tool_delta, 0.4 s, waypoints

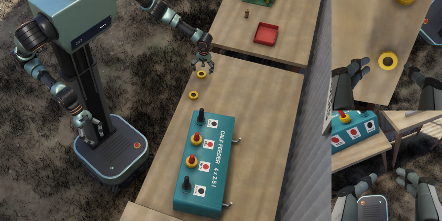R -369 1454 897, 46 77 -45, -69 0 -72, 42, tips 0 -31 146, 12 29 147, -12 29 147. L 175 1626 1466, 0 100 0, -99 0 14, 76, tips 0 47 145, 12 -46 147, -12 -46 147. Base. Camera 1685, -2 81 58, 100 3 0

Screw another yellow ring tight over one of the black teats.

R500500500500500500500t500500500i500500500m500501500 L499501505500500500501t500499500i500501500m500501500 B500500500
